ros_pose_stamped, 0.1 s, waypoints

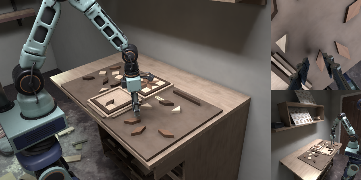R 404 -165 81, -1 0 -100, -48 -88 0, 41. Base. Camera -132 -950 736, 49 71 -50, 78 -61 -10
pose: {position: {x: 0.4043, y: -0.1651, z: 0.0808}, orientation: {x: 0.969, y: -0.247, z: -0.004, w: 0.000}}
gripper: {position: 0.0412}
base: {forward: 0.0000, left: 0.0000, turn_left: 0.000}

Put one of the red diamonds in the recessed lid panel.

pose: {position: {x: 0.4203, y: -0.2725, z: 0.0787}, orientation: {x: 0.930, y: -0.368, z: -0.001, w: 0.004}}
base: {forward: -0.0004, left: -0.0003, turn_left: 0.000}
